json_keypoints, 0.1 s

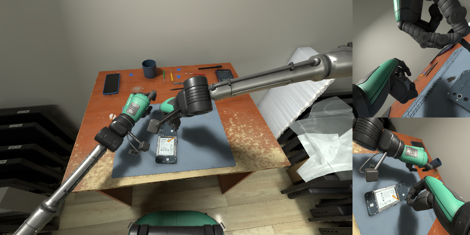R 427 9 846, -2 -13 -99, 78 61 -10, 0, tips 13 38 124, 21 48 122, 4 54 123, -9 33 67, -19 34 62. L 549 96 825, 73 -26 -63, -52 38 -76, 10, tips 17 -29 107, 18 -65 108, 6 -43 74, -10 -40 66, -21 -40 60. Base. Head 0 44. Camera 148 0 1258, 60 0 -80, 0 -100 0
{"right": {"points": [429.2, 24.2, 964.9, 418.9, 2.9, 846.8, 434.5, 15.2, 844.9], "thumb": [12.7, 38.2, 124.5], "index": [20.6, 48.1, 122.5], "middle": [4.1, 54.2, 122.8], "ring": [-8.8, 32.6, 67.2], "little": [-19.3, 34.1, 62.4]}, "left": {"points": [461.2, 126.7, 900.7, 540.8, 101.3, 813.2, 556.7, 89.7, 836.4], "thumb": [17.3, -28.9, 106.6], "index": [17.8, -65.4, 108.1], "middle": [5.9, -43.2, 73.9], "ring": [-9.7, -39.9, 65.8], "little": [-20.9, -39.5, 59.5]}, "base": [0.0, 0.0, 0.000], "head": [0.003, 0.766]}

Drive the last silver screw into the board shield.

{"right": {"points": [422.2, 20.1, 964.6, 420.9, -2.8, 846.4, 430.5, 15.1, 844.6], "thumb": [11.0, 46.1, 121.7], "index": [20.3, 46.6, 122.0], "middle": [4.7, 49.0, 120.3], "ring": [-9.0, 32.6, 66.8], "little": [-18.3, 34.2, 62.6]}, "left": {"points": [461.0, 126.6, 900.2, 540.6, 101.3, 812.7, 556.5, 89.6, 835.8], "thumb": [17.3, -28.4, 106.8], "index": [17.8, -64.7, 108.0], "middle": [5.8, -43.3, 74.1], "ring": [-9.7, -40.3, 65.1], "little": [-20.7, -39.5, 59.7]}, "base": [0.0, 0.1, 0.000], "head": [0.004, 0.766]}
